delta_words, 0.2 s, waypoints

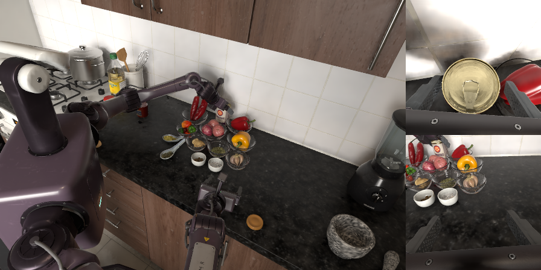R 115 673 603, 32 41 86, 94 0 -35, 97. L 151 698 1151, 51 71 48, 69 0 -73, 94. Camera 792, 4 61 79, 100 -6 0

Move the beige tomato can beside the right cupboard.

R right 0 L right 7 down 14 away 7 tipaway 0
